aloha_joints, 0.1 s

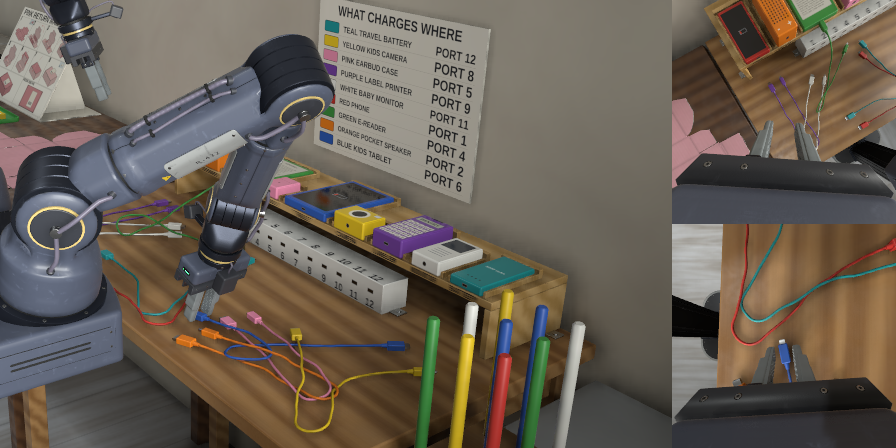R joints 28 48 29 128 -63 22 -40, 334 -108 19, -4 37 -93, 100 9 0, 25. L joints 15 14 -21 88 9 61 -76, 450 438 262, 28 -20 -94, -58 -81 0, 30. Torso joints 539. Base. Camera -403 -1260 696, 62 70 -35, 76 -65 5
[0.256, 0.241, -0.367, 1.543, 0.153, 1.060, -1.324, 0.28, 0.482, 0.843, 0.504, 2.226, -1.103, 0.385, -0.704, 0.22, 0.539, 0.000, 0.000, 0.000]

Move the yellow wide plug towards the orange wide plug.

[0.256, 0.241, -0.367, 1.544, 0.154, 1.060, -1.325, 0.28, 0.508, 0.816, 0.549, 2.237, -1.062, 0.409, -0.732, 0.27, 0.539, 0.000, 0.000, 0.000]
